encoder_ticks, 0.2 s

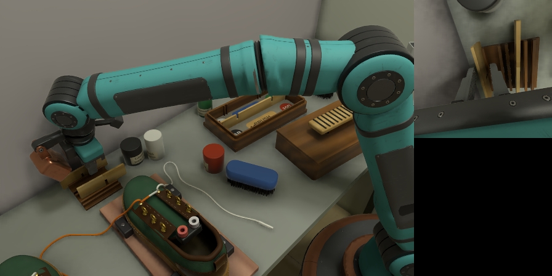R joints -38 20 82 -11 68 -42, 743 478 42, 24 -3 -97, -96 12 -24, 26. Camera 128 693 629, 51 -54 -67, -75 -66 -4
1620,2273,2983,1927,2822,1566,26

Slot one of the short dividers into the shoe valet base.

1620,2274,2987,1927,2817,1566,26
